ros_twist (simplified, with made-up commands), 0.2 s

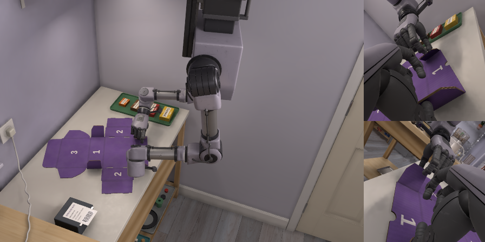R 293 -80 51, 3 37 -93, 9 92 37, 23, tips 16 22 106, 24 76 110, 5 44 75, -11 40 66, -27 37 60. L 289 66 51, 6 -37 -93, -15 92 -37, 23, tips 16 -22 106, 24 -76 109, 5 -43 73, -11 -40 66, -27 -38 59. Base. Camera 112 1337 1380, -1 -77 -64, -100 -5 7

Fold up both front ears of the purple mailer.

right_twist: {linear: {x: 0.062, y: -0.162, z: 0.064}, angular: {x: -0.25, y: 0.02, z: -0.25}}
right_gripper: {position: 0.027}
right_thumb: {thumb_x: -0.001, thumb_y: -0.022, thumb_z: 0.008}
right_index: {index_x: 0.000, index_y: 0.000, index_z: 0.000}
right_middle: {middle_x: 0.000, middle_y: 0.000, middle_z: 0.000}
right_ring: {ring_x: 0.000, ring_y: 0.000, ring_z: 0.000}
right_little: {little_x: 0.000, little_y: 0.000, little_z: 0.000}
left_twist: {linear: {x: 0.059, y: 0.067, z: 0.101}, angular: {x: 0.14, y: 0.03, z: 0.13}}
left_gripper: {position: 0.031}
left_thumb: {thumb_x: -0.004, thumb_y: 0.031, thumb_z: 0.026}
left_index: {index_x: -0.002, index_y: -0.018, index_z: 0.020}
left_middle: {middle_x: 0.000, middle_y: 0.000, middle_z: 0.006}
left_ring: {ring_x: 0.000, ring_y: 0.000, ring_z: 0.000}
left_little: {little_x: 0.000, little_y: 0.000, little_z: 0.000}
cmd_vel: {linear: {x: 0.000, y: 0.000}, angular: {z: 0.00}}
